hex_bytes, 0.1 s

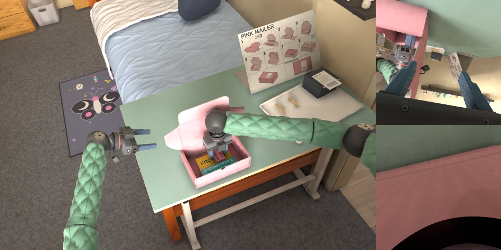R 17 1101 783, 0 100 0, 92 0 38, 53. L -252 975 788, 84 43 35, -38 0 92, 70. Base. Camera 1129, -8 75 65, 99 10 0

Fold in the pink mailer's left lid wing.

7FE80E7FF8008008008518008008008008008005CC800800800
